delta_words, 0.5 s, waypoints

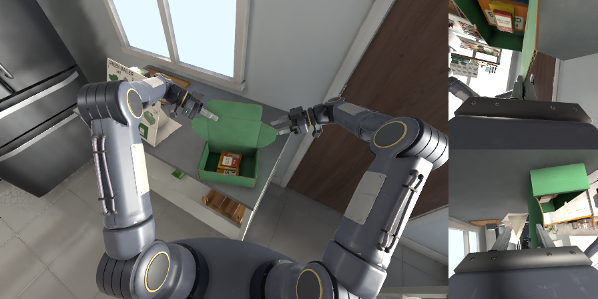R 204 532 529, -86 50 10, -15 -6 -99, 54. L -36 484 541, 85 50 -16, 14 7 99, 4. Base. Head 8 52. Camera 705, 0 79 61, 100 0 0

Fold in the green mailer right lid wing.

R left 50 up 3 near 31 tipnear 1 ccw 1 open 1 L away 1 tipaway 0 close 3 B500500500 E500500
